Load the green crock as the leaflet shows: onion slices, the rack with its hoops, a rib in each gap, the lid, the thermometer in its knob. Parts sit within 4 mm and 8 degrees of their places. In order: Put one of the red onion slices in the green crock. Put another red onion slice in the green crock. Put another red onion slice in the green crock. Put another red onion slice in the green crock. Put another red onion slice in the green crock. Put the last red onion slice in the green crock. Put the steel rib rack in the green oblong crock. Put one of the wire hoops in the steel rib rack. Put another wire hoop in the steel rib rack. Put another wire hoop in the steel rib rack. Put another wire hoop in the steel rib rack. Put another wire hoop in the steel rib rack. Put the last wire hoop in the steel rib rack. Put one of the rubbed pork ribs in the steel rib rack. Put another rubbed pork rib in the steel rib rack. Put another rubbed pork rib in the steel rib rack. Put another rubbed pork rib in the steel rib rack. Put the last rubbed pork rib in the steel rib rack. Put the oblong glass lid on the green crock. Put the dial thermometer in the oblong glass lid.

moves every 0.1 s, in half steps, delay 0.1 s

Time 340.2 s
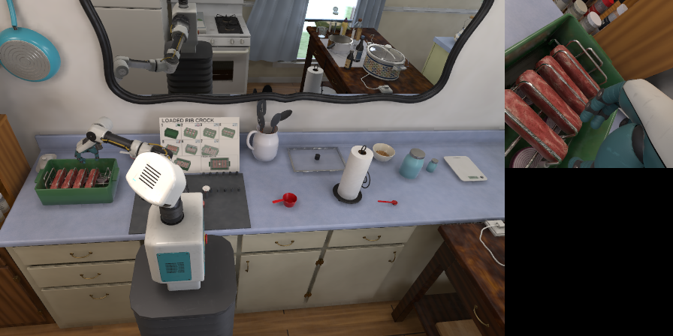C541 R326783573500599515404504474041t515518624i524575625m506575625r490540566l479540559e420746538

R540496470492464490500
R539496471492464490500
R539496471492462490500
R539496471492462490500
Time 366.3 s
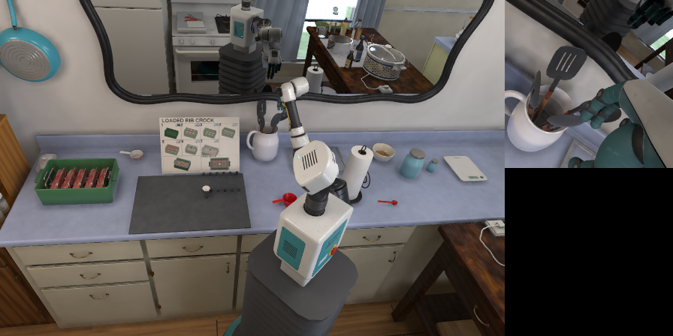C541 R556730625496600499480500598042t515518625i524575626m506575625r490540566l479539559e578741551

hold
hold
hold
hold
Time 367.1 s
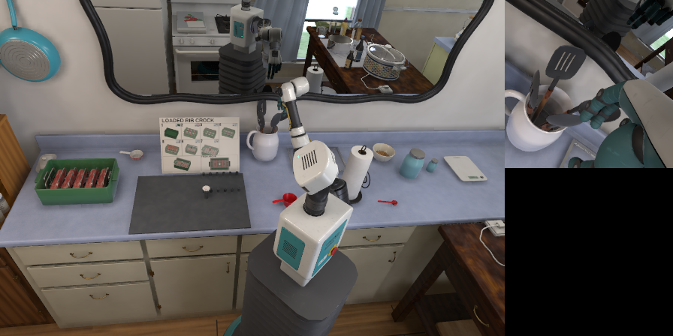C541 R556730625496600499480500598042t515518625i524575626m506575625r490540566l479539559e578741551

hold
hold
R523498499502510501500t500498500i500502500m500502500
R547502503502520504500
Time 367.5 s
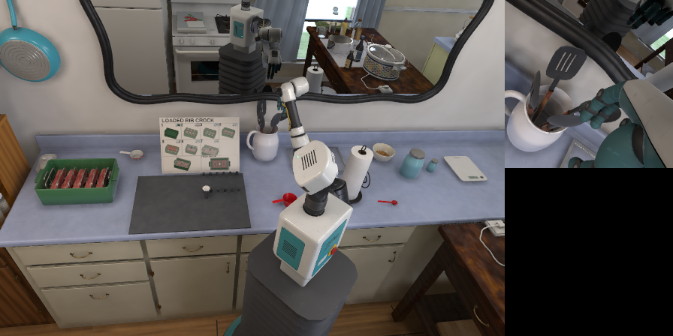C541 R556730625496600499481500598042t515518625i524575626m506575625r490540566l479539559e578741551

R574506510503530507500
R589508513503534507500
R597508514503538507500
R594508512503540507500
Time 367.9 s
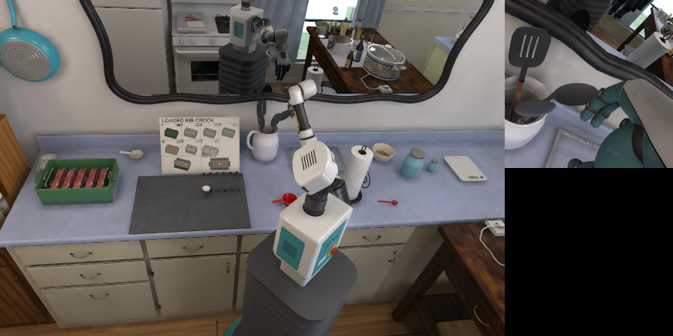C541 R571732628492600502501498600045t515517625i524577626m506577625r490540566l479539559e589743551

R591508512504540508500
R593508513504540508500
R593506513504540508500
R596508513502540508500
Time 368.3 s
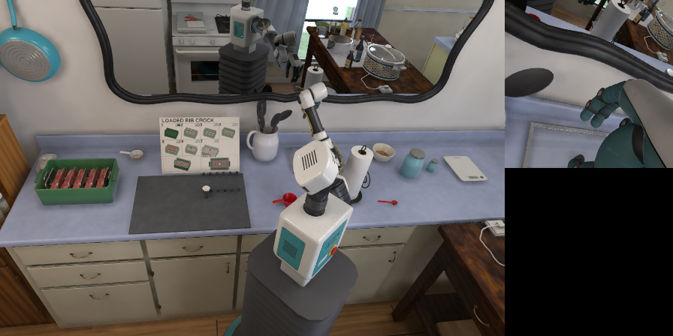C541 R589734631488599507528497596045t515517625i524577626m506577625r490540566l479539559e606744550

R596508513503540507500
R596508513503540507500
R593508513504540508500
R593508513504540508500
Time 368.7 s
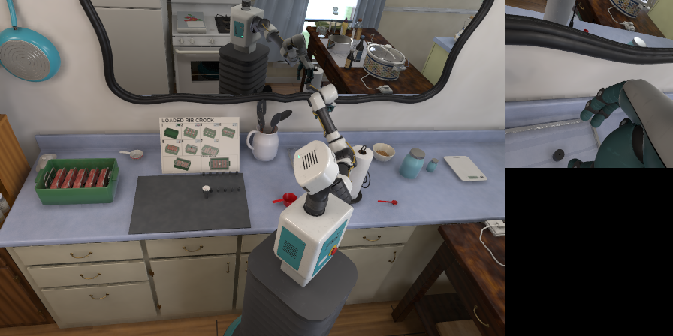C541 R608737635485598512553497585045t515517625i524577626m506577625r490540566l479539559e620740547

R592510510503540507500
R590514511503540507500
R574538510503540507500
R551562506502538504500
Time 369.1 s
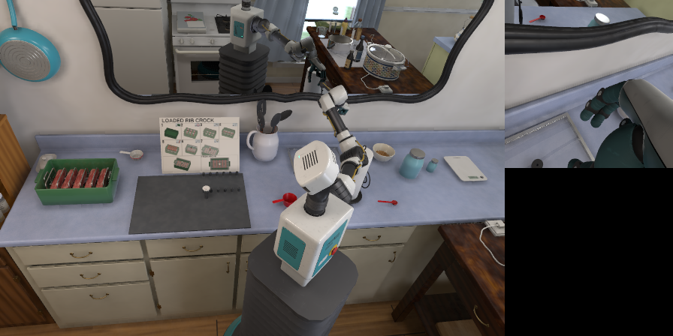C541 R626740638484597519574499567045t515517625i524577626m506577625r490540566l479539559e630735543

R522590500502532501500
R498604496502526501500
R487606494500518500500
R487602494500512500500
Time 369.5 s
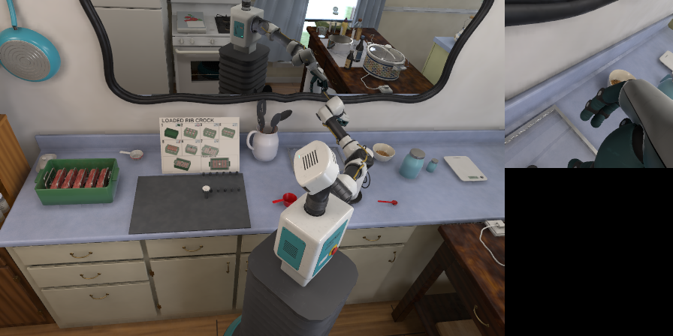C541 R630758639487597523587500550045t515517625i524577626m506577625r490540566l479539559e635736540

R492592497
R498586496500500500500
R499580497500496500500
R502580497500494500500
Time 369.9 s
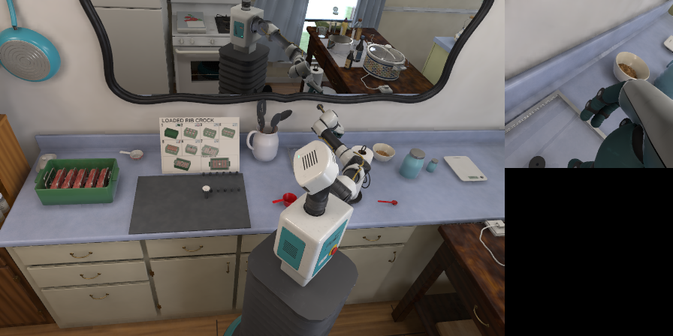C541 R629777639488597523588500547045t515517625i524577626m506577625r490540566l479539559e634745538

R501580498500494500500
R501578498501494498500
R499578497500494500500
R502576497
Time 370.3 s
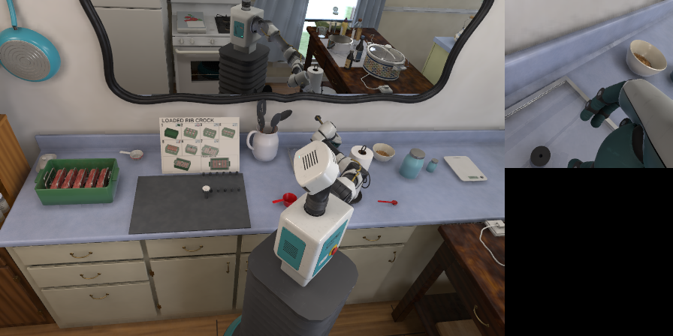C541 R629793640487597522586500551045t515517625i524577626m506577625r490540566l479539559e633752536

R501570498502496501500
R499558497503496499500
R499532497
hold
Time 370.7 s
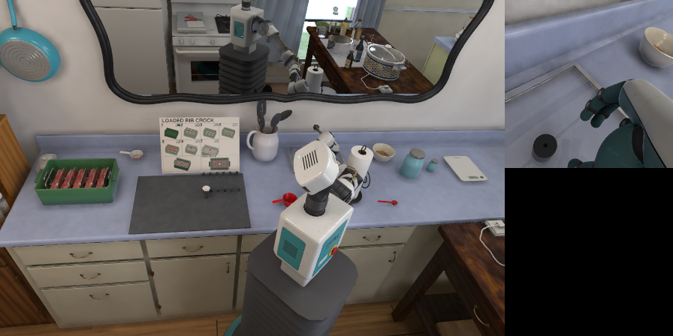C541 R630808640486597522585500553045t515517625i524577626m506577625r490540566l479539559e628760534

R499496497500500500500
hold
hold
R492504502500496500500
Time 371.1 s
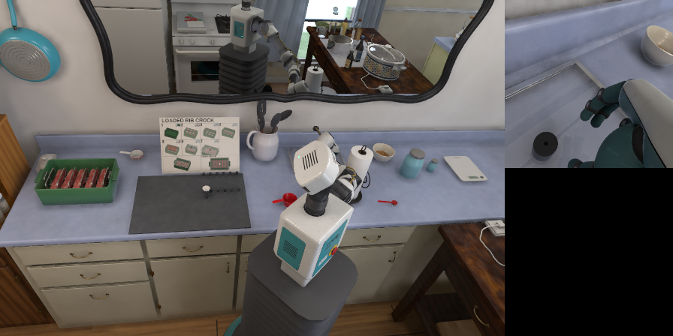C541 R630808640486597522585500553045t515517625i524577626m506577625r490540566l479539559e628760534

R484514506500490500500
R476522510500488500500
R476522510501490498500
R476522513501494498500
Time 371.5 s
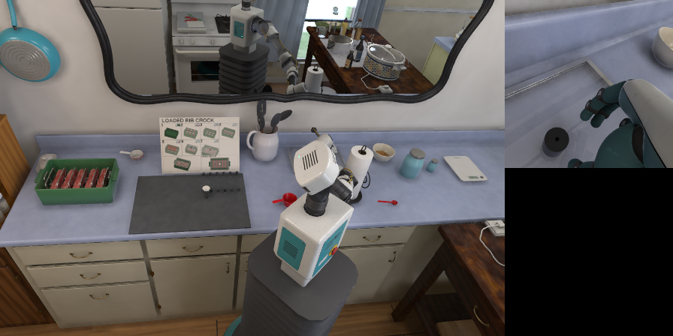C541 R626812642485597521581500559045t515517625i524577626m506577625r490540566l479539559e622763535

R480522515
R480522515
R482518512
R487510505
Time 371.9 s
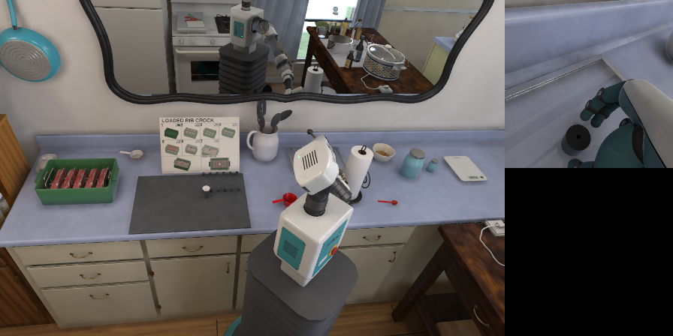C541 R623816645485597521580500560045t515517625i524577626m506577625r490540566l479539559e614764537

hold
R501496496500500500500
hold
hold
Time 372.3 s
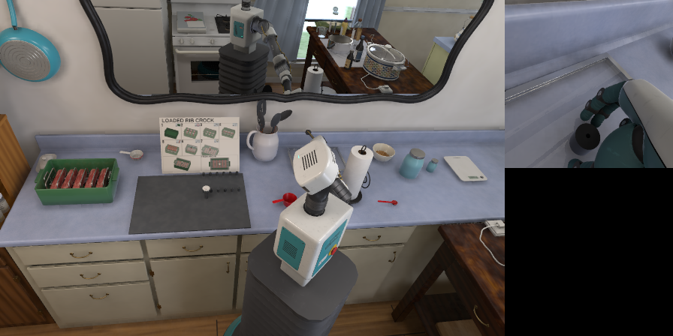C541 R622818646485597521580500560045t515517625i524577626m506577625r490540566l479539559e610764539

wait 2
R499496494
hold
R500494493
hold
R499494494
hold
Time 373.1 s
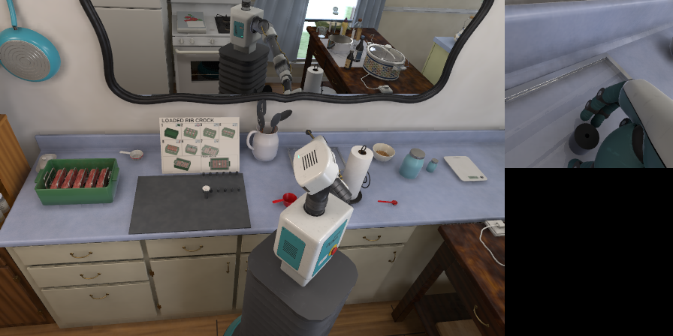C541 R622817646485597521580500560045t515517625i524577626m506577625r490540566l479539559e610764539

hold
Rt500513500i500487500m500488500
hold
Rt500513500i500485500m500488500
Rt500505500m500495500
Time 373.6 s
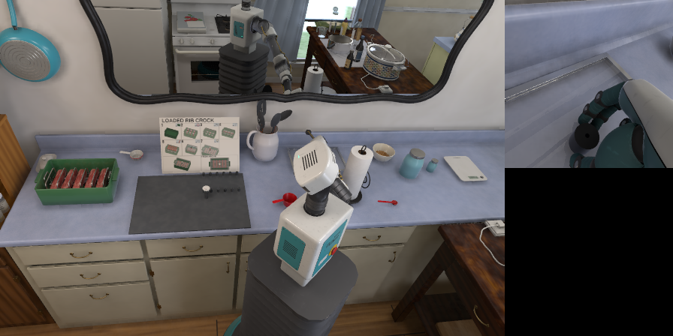C541 R622818646485597521580500560027t515526625i524567626m506568625r490540566l479539559e610764539

Rt501505498i499496498m500498499
Rt501514495i498493497m500495497r500501498l500501498
Rt502522492i497489495m499491495r500500497l500500497
Rt502523493i498488496m499490496r500500497l501500497
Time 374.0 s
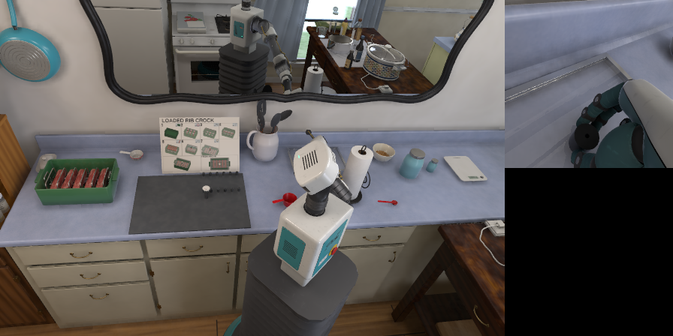C541 R622818646485597521580500560022t515528624i524564626m506566625r490540565l479539559e610764539

R506490492i498487496m499489496r500500497l501500498
R516480487t503522493m500489496r500500497l501501498
R527466482r500500497l500500498
R534450479r500500497l500500498
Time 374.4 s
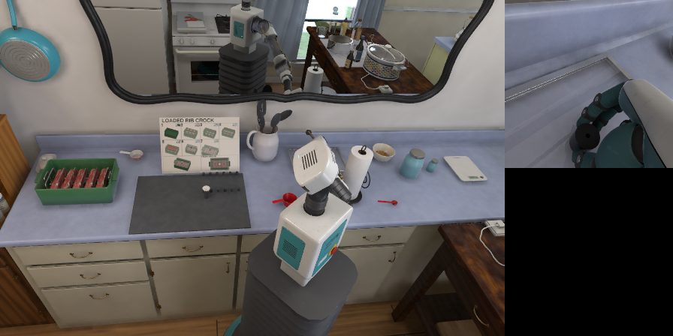C541 R623817645485597520580500560021t515529624i524564626m506565625r490540562l479540556e612765538

R532430481
R523412484r500501497l500501498
R513404492
R508404496
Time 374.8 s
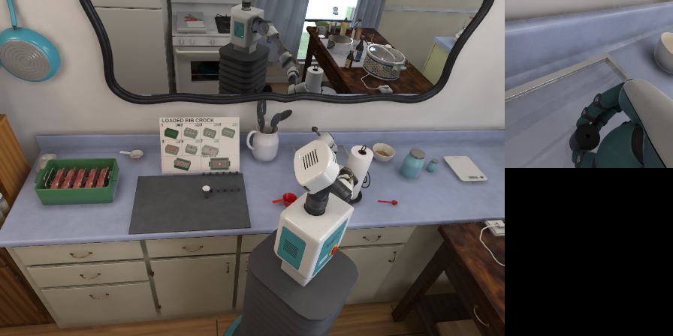C541 R629807643485597521580500560021t514529624i524563626m506565625r491540558l479540553e626760535

R505408496500502500500r499501499l500501499
R502408497
R502406497500504500500
R502406494500506500500r500502499
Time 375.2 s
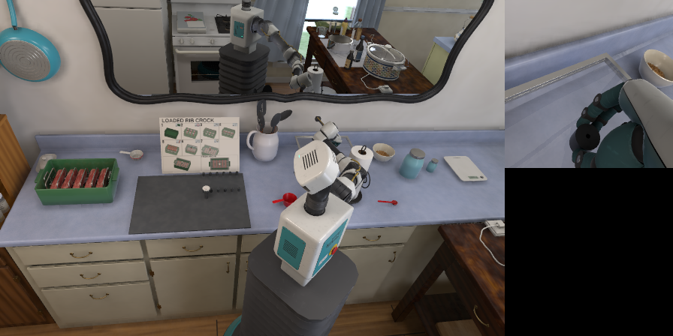C541 R630789643485597521581500559021t515529624i524563626m506565625r490542557l478541551e633749537

R500406493502506501500
R500408493500506500500
R500408493500506500500
R500408493
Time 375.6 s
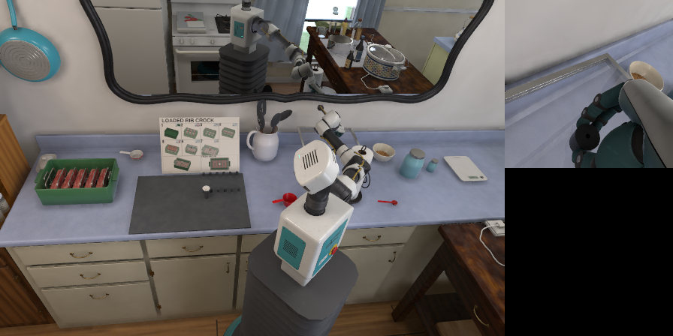C541 R630774643486597522583500556021t515529624i524563626m506565625r490543556l478541551e634744539

R501410491500502500500
R504410488
R504412483500498500500
R509410480500492500500
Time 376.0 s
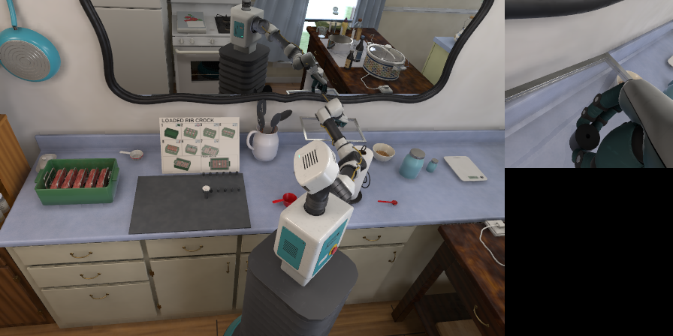C541 R630756642486597521584500554021t515529624i524563626m506565625r490543556l478541551e629740543

R511414476500490500500
R510424478502490501500
R507444483
R504470488501496498500
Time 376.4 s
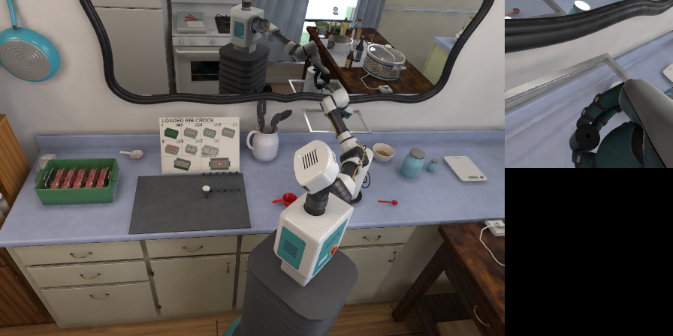C541 R632743640485597521581500559021t515529624i524563626m506565625r490543556l478541551e631735543

hold
hold
R500492493
hold
